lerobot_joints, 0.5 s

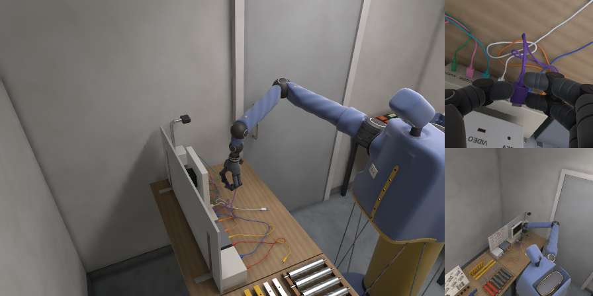R joints 108 59 -116 107 -68 0 15, 766 -413 174, 18 6 -98, -54 84 -5, 11, tips 0 -18 157, 15 14 159, -15 18 160. Torso joints 735. Base. Camera 1004 971 1389, -12 -82 -56, -99 17 -3
{"j1.pos": 107.8, "j2.pos": 58.6, "j3.pos": -116.3, "j4.pos": 107.0, "j5.pos": -67.5, "j6.pos": -0.2, "j7.pos": 14.6, "grip.pos": 7, "thumb_x.pos": 0.0, "thumb_y.pos": -17.7, "thumb_z.pos": 157.5, "index_x.pos": 15.2, "index_y.pos": 13.7, "index_z.pos": 158.8, "middle_x.pos": -15.2, "middle_y.pos": 18.3, "middle_z.pos": 160.5, "t1.pos": 735.4, "forward.pos": 0.0, "left.pos": 0.0, "turn_left.pos": 0.0}

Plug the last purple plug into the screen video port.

{"j1.pos": 104.9, "j2.pos": 51.1, "j3.pos": -115.9, "j4.pos": 94.1, "j5.pos": -66.2, "j6.pos": 0.9, "j7.pos": 20.5, "grip.pos": 0, "thumb_x.pos": 0.0, "thumb_y.pos": -2.9, "thumb_z.pos": 148.9, "index_x.pos": 15.2, "index_y.pos": 1.9, "index_z.pos": 152.8, "middle_x.pos": -15.2, "middle_y.pos": 4.3, "middle_z.pos": 153.0, "t1.pos": 735.4, "forward.pos": 0.0, "left.pos": 0.0, "turn_left.pos": 0.0}
